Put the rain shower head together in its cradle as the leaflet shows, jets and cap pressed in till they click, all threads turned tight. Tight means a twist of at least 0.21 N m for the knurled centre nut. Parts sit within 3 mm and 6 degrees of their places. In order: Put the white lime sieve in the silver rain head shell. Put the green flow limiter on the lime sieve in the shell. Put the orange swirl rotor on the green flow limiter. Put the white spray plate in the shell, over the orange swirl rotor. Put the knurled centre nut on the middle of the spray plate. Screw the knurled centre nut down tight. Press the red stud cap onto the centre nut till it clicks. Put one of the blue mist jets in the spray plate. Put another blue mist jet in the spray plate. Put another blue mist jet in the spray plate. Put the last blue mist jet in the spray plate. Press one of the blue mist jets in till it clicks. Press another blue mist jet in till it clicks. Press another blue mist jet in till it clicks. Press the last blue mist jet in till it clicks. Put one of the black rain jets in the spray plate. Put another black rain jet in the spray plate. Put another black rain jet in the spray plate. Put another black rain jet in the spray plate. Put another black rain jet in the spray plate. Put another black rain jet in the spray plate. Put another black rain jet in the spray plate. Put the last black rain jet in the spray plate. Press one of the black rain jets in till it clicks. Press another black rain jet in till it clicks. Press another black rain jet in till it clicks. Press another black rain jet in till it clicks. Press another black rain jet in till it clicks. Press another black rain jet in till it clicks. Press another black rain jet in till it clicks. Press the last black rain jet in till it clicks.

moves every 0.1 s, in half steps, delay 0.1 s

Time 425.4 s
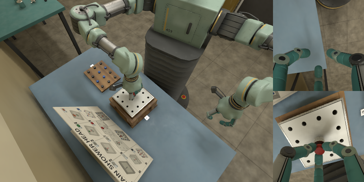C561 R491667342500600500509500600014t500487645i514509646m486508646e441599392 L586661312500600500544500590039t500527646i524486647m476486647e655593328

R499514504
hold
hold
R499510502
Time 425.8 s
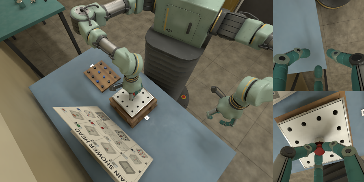C561 R491668342500600500509500600014t500487645i514508645m486508646e441600392 L586661312500600500544500590039t500527646i524486647m476486647e654593328

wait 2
R499504502
R499498502t500521487i469484477m533485474
R499494502
R499490502
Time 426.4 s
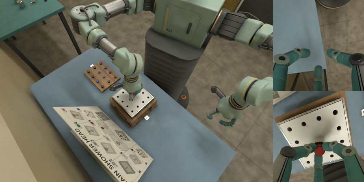C561 R491668342500600500509500600014t500487645i514509646m486508646e441600392 L586661312500600500544500590039t500527646i524486647m476486647e654593328

hold
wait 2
Rt500516491i475488483m526488482
Rt500506498i490495496m510496496
Rt500499500i501500500m499500500
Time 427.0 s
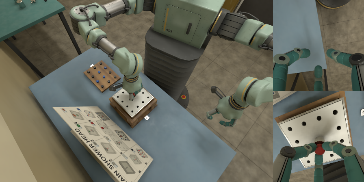C561 R491667342500600500509500600015t500487645i515509646m487508646e441599392 L586661312500600500544500590039t500527646i524486647m476486647e655593328

R499494504t500498500i501501500m499501500
Rt500497499i502501499m498501499
Rt500497499i503502499m498502499
Rt500493500i505503500m495502500
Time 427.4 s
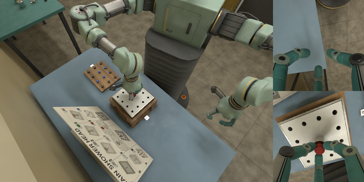C561 R491667342500600500509500600020t500484646i517510647m484510647e441599392 L586661312500600500544500590039t500527646i524486647m476486647e655593328

Ri503502500
Rt500495501
hold
hold
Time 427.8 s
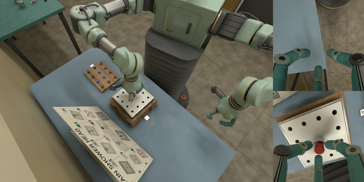C561 R491667342500600500509500600031t500477646i521512646m479512647e441599392 L586661312500600500544500590039t500527646i524486647m476486647e655593328

hold
R500496502
R500484502
R499470502
R499454504
R499444504
R499448504
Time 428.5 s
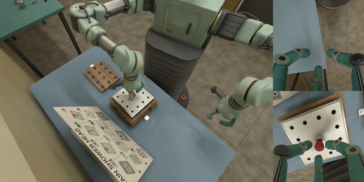C561 R491663342500600500509500600031t500477646i521512646m479512647e441596392 L586661312500600500544500590039t500527646i524486647m476486647e655593328

R499458502
R499476502
R500486502
hold
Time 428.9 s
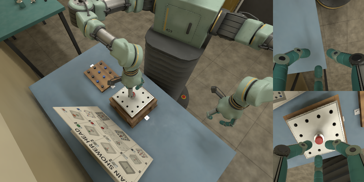C561 R491656342500600500509500600031t500477646i521512646m479512647e442592393 L586661312500600500544500590039t500527646i524486647m476486647e655593328

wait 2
Rt500499500
Rt500491503i507504503m493504503
Rt500476505i524513505m477514505
Rt500458504i540523503m461523503
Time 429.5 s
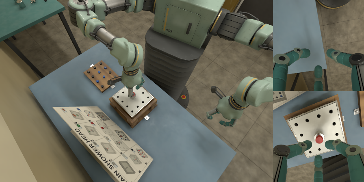C561 R491655342500600500509500600035t500474647i522513647m478513647e442591393 L586661312500600500544500590039t500527646i524486647m476486647e655593328

Rt500454498i541524498m458524497
Ri530517495m470517495
Rt500481495m484509495
hold
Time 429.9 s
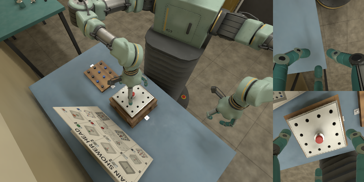C561 R491655342500600500509500600134t500425649i565537649m435538649e442591393 L586661312500600500544500590039t500527646i524486647m476486647e655593328

Rt500495499
Rt500499500
R495498505t500507501i497499500m503498500
R481502515500504500500t500513500i490495500m510494500
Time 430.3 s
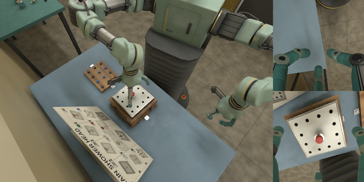C561 R491655342500600500509500600142t500417647i571540647m429541647e442591393 L586661312500600500544500590039t500527646i524486647m476486647e655593328

R461506527500510500500t500512500i490495500m510494500
R444516540500516500500t500509499i491495499m509495499
R435524546500518500500t500506499i492495499m509495499
R431530547500520500500t500505500i491495500m510494500
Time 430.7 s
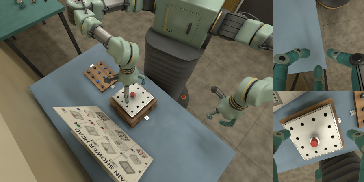C561 R486657346500600500513500599122t500431647i560535647m440535647e438592397 L586661312500600500544500590039t500527646i524486647m476486647e655593328

R431532547500520500500t500505500i490494500m511494500
R433532546500520500500t500506500i490494500m511494500
R433534546500518500500t500508500i490494500m510494500
R433534546500518500500t500508500i490494500m510494499
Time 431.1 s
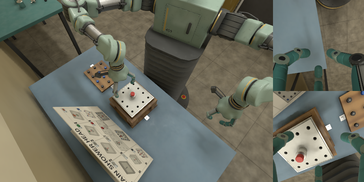C561 R474662353500600500525500597100t500438647i549528647m452528647e430596407 L586661312500600500544500590039t500527646i524486647m476486647e655593328

R433536546500518500500t500508500i490494497m510494495
R433536546500518500500t500508500i490494493m510494492
R432536544500518500500t500509500i490494489m512493488
R435538546500520500500t500510499i490494489m510494491
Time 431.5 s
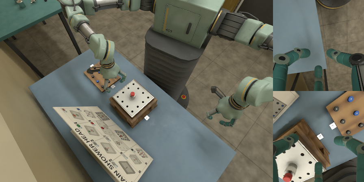C561 R463668360500600500535500594073t500448647i536521644m465520642e423601418 L586661312500600500544500590039t500527646i524486647m476486647e655593328

R435538546500520500500t500512493i490494492m510495494
R435538546500518500500t500512489i491495496m508495498
R434538544500518500500t500512488i492495499
R434542544500518502500t500511492i495497500m505497500e484518557
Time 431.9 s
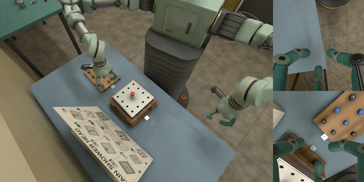C561 R452675368501600500545500589045t500462641i524514633m477513633e419605429 L586661312500600500544500590039t500527646i524486647m476486647e655593328

R436542544500518502500t500508496i497498500
R438544543500518502500t500506499i498499500
R442546542500518500500t500505500
R450544534500514500500t500505500
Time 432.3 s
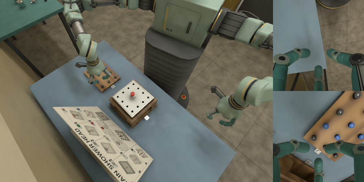C561 R441683375500600500554500584030t500474633i519511633m482511633e417608439 L586661312500600500544500590039t500527646i524486647m476486647e655592328

R463538527498510500500t500504500
R479526515
R490512509
hold
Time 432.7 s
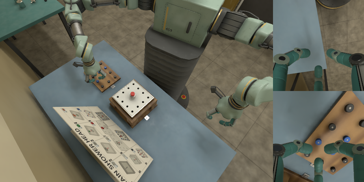C561 R434690379500600500560500580026t500479633i518510633m482510633e416612445 L586661312500600500544500590039t500527646i524486647m476486647e655592328

hold
hold
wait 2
R502512500
R502528500500502500500
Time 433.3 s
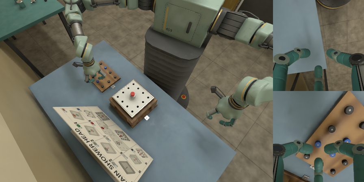C561 R433690380500600500560500580026t500479633i518510633m482510633e416613446 L586661312500600500544500590039t500527646i524486647m476486647e655592328

R502540500
R502540500
R500534502500500500500
R500526502
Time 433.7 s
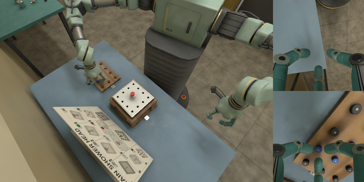C561 R434697379500600500561500579026t500479633i518510633m482510633e416616444 L586661312500600500544500590039t500527646i524486647m476486647e655592328

hold
hold
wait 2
Rt500505500i495498500m505497500
hold
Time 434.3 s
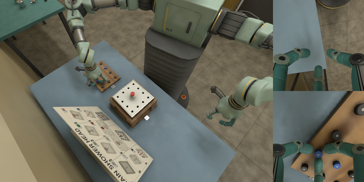C561 R433700379500600500560500580026t500479633i518510633m482510633e416617444 L586661312500600500544500590039t500527646i524486647m476486647e655592328

R500498502i495497500m505497500
Rt500504500i495497500m505497500
Rt500504500i496497500m505497500
Rt500502500i499499500m501499500
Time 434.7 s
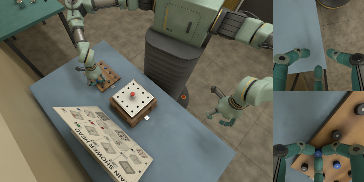C561 R433700379500600500560500580014t500484633i513508633m487507633e416617444 L586661312500600500544500590039t500527646i524486647m476486647e655592328

Rt500501498i496498497m504498497
R500500502t500504496i493496494m507496494
Rt500506495i490494492m510494492
Ri491495493m509495493
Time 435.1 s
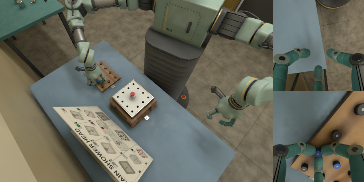C561 R433700379500600500560500580012t500485632i512507633m489506633e416617444 L586661312500600500544500590039t500527646i524486647m476486647e655592328

Ri492495494
Rt500505497m508496495
R500492502
R500484502
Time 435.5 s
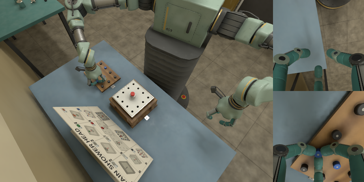C561 R433700379500600500560500580011t500486632i512507632m489506632e416617444 L586661312500600500544500590039t500527646i524486647m476486647e655592328

R502470500
R504454499
R519436483500496500500
R544422459500490500500
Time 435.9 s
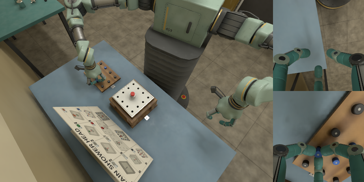C561 R434696379500600500560500580011t500486632i512507632m489506632e416616444 L586661312500600500544500590039t500527646i524486647m476486647e655592328

R574412430500482500500
R596412408500476500500e525450385
R609416395500474500500
R616424389502472500500
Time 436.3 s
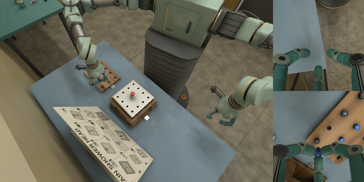C561 R443683369500600499553500585011t500486632i512506632m489506632e418609434 L586661312500600500544500590039t500527646i524486647m476486647e654592328

R619430386500472500500
R619438386500470500500
R621446384500470498500
R622456381500470498500
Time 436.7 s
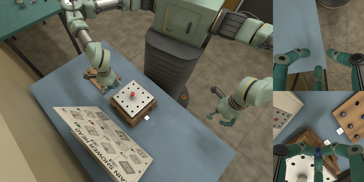C561 R463671350500600500539500592011t500486632i512506632m489506632e427602410 L586661312500600500544500590039t500527646i524486647m476486647e655593328

R619472386500470498500
R611492396498472500500
R588512418498478500500
R558528448498486500500
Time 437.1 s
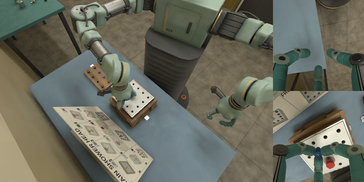C561 R483666330500600501522499598011t500486632i512506632m489506632e444598388 L586661312500600500544500590039t500527646i524486647m476486647e655593328

R527530475
R508520492
hold
hold
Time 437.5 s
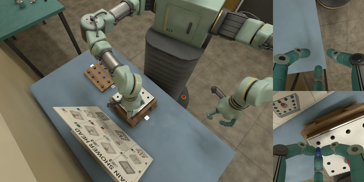C561 R491670323500600501516499599011t500486632i512506632m489506632e452601381 L586661312500600500544500590039t500527646i524486647m476486647e654592328

hold
hold
R501506504
R499516504
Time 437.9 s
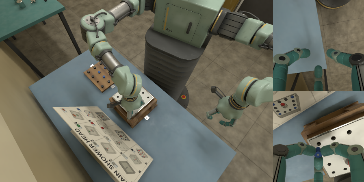C561 R491671322500600500516500599011t500486632i512506632m489506632e452602381 L586661312500600500544500590039t500527646i524486647m476486647e655593328

R499522506
R499522504
R499518504500512500500
R499514502500526500500
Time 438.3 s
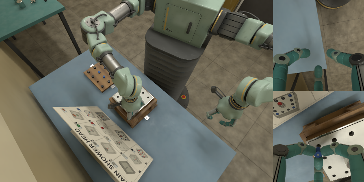C561 R491674323500600500516500599011t500486632i512506632m489506632e452604381 L586661312500600500544500590039t500527646i524486647m476486647e655593328

R499510502500538500500
R500508502498542500500
R501508504498542500500m507495495
R499510504500540500500
